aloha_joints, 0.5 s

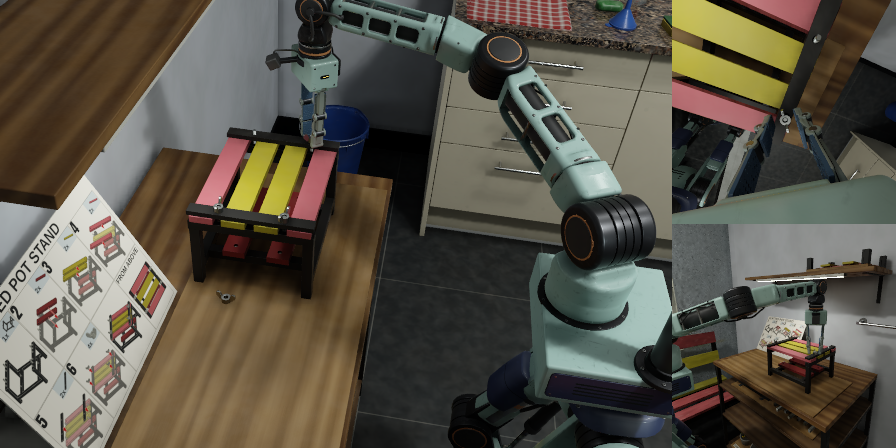R joints 62 71 85 57 108 -97 -41, 562 -349 218, 0 0 -100, 58 -81 0, 36. Torso joints 378. Base. Camera 344 955 1064, 9 -77 -64, -99 -16 5
[1.082, 1.238, 1.486, 0.989, 1.890, -1.686, -0.709, 0.26, 0.378, 0.000, 0.000, 0.000]

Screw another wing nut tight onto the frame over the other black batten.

[1.083, 1.239, 1.488, 0.987, 1.894, -1.688, -0.711, 0.05, 0.378, 0.000, 0.000, 0.000]
